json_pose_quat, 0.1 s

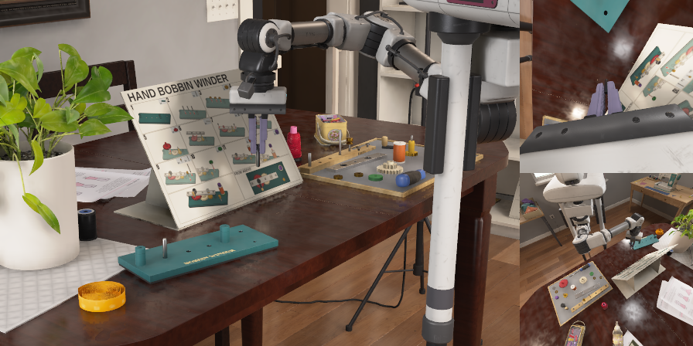R 446 386 154, 2 1 -100, 41 91 1, 7. Base. Camera -1139 999 583, 90 -35 -27, -37 -93 -1
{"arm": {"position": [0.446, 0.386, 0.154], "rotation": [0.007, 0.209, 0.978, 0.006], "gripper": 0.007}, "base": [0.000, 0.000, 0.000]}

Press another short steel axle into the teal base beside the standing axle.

{"arm": {"position": [0.410, 0.427, 0.152], "rotation": [0.007, 0.209, 0.978, 0.008], "gripper": 0.000}}
